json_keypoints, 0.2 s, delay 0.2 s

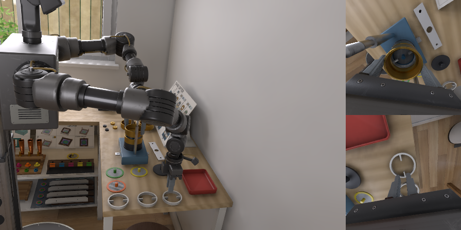R 555 -271 824, 0 0 -100, -8 -100 0, 16. L 478 98 905, 0 0 -100, 66 -76 0, 90. Base. Camera 162 -1164 1556, 35 85 -39, 94 -32 13
{"right": {"points": [555.6, -271.4, 944.1, 556.6, -253.5, 824.1, 553.8, -289.4, 824.1]}, "left": {"points": [478.5, 98.3, 1025.3, 514.4, 56.4, 905.3, 442.2, 139.5, 905.2]}, "base": [0.0, 0.0, 0.000]}

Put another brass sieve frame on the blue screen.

{"right": {"points": [555.5, -271.9, 944.2, 556.5, -254.0, 824.2, 553.7, -289.8, 824.2]}, "left": {"points": [478.7, 97.4, 1022.8, 511.7, 58.8, 902.9, 445.3, 135.4, 902.8]}}
